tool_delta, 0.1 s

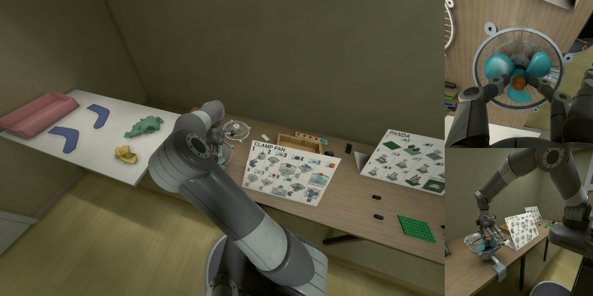R -36 694 519, 1 100 0, -6 0 -100, 35, tips 0 -30 176, 30 124 157, 0 28 178, -30 124 157. Base. Camera 851, 0 79 61, 100 0 0

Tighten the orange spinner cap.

R500500504500500463500t500500500i500500500m500500500r500500500 B500500500
